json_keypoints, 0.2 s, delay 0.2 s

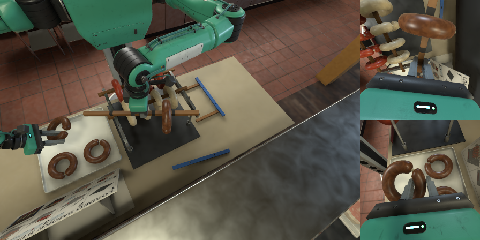R 418 -399 136, -6 71 -70, 100 6 -3, 32. L 571 -59 342, 0 0 -100, 91 -40 0, 13. Base. Camera 885 -121 864, -39 27 -88, 45 89 7
{"right": {"points": [425.3, -484.8, 219.4, 391.7, -400.5, 136.6, 443.8, -397.5, 135.0]}, "left": {"points": [571.0, -59.7, 461.8, 586.0, -65.9, 341.8, 555.8, -52.6, 341.8]}, "base": [0.0, 0.0, 0.000]}

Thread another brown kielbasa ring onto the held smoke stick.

{"right": {"points": [444.0, -465.6, 242.5, 435.0, -349.5, 206.6, 477.6, -355.1, 203.6]}, "left": {"points": [570.4, -60.1, 462.8, 579.8, -63.2, 342.8, 561.3, -55.0, 342.9]}, "base": [0.1, 0.0, 0.000]}
